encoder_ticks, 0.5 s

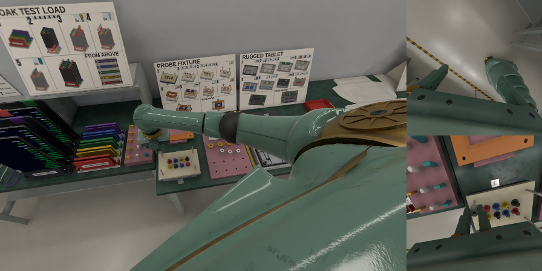R joints 48 15 -57 68 77 -105 103, 500 -124 80, 0 0 -100, -48 -88 0, 16. L joints -1 104 -19 116 113 -74 44, 322 471 254, 0 0 -100, 0 -100 0, 110. Torso joints 426. Base. Head -38 53. Camera 97 -45 679, 47 -37 -80, -62 -79 0
2596,2216,1395,2819,2920,851,3223,16,2032,3226,1832,3368,3332,1207,2554,110,426,0,0,2048,1615,2656

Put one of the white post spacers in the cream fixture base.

2589,2209,1392,2792,2898,884,3197,0,2032,3226,1832,3368,3332,1207,2554,110,426,0,0,2048,1616,2656
